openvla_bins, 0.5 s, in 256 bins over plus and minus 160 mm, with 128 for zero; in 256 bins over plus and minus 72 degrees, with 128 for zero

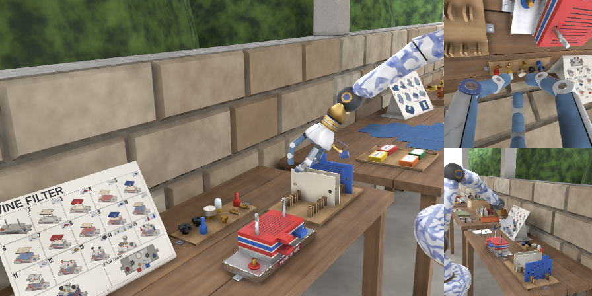R 234 54 1306, -55 78 29, -75 -30 -59, 26, tips 0 -21 147, 18 10 147, -18 11 146. Base. Camera 630, -5 -96 -28

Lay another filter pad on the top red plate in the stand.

158 100 198 131 116 81 47 128 128 128 128 128 128 128 128 128 128 128 128
